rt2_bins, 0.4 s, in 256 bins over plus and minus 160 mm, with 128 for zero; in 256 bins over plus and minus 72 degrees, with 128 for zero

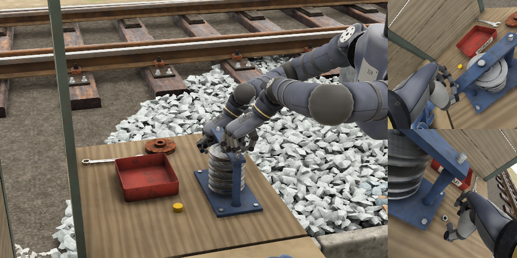R 531 -182 47, -1 0 -100, 98 19 0, 30, tips 16 16 107, 16 78 108, 6 43 74, -10 40 66, -21 39 59. L 495 85 182, 0 0 -100, -100 -1 0, 5, tips 18 -32 107, 19 -60 108, 6 -45 63, -10 -43 56, -22 -42 51. Base. Camera 715 1505 929, -6 -90 -42, -100 7 -1

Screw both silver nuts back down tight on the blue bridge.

0 128 126 121 128 128 128 174 128 128 128 128 128 128 128 128 128 128 128 128 128 128 128 128 128 128 128 128 128 255 128 128 128 128 128 128 128 128 128 128 128 128 128 128 128 128 128 128
